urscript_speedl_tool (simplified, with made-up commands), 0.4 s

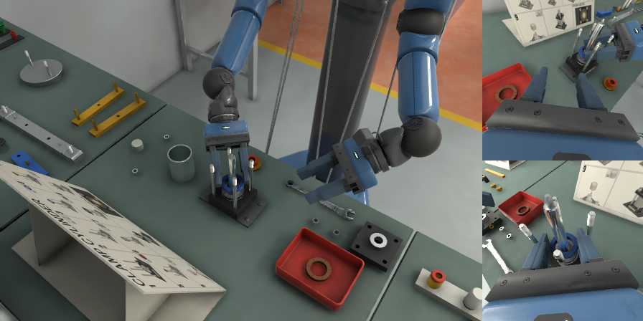R -25 669 555, 14 45 -88, -99 0 -15, 48. L 127 631 506, -88 45 -14, -15 0 99, 52. Base. Camera 1599, -1 74 67, 100 1 0

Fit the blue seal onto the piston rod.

right: speedl(in_tool([-0.006, 0.002, 0.003, 0.00, 0.00, 0.00]), a=5)
right: rq_move(152)
left: speedl(in_tool([0.000, 0.000, 0.000, 0.00, 0.00, 0.00]), a=5)
left: rq_move(114)
set_base([0.000, 0.000, 0.000])
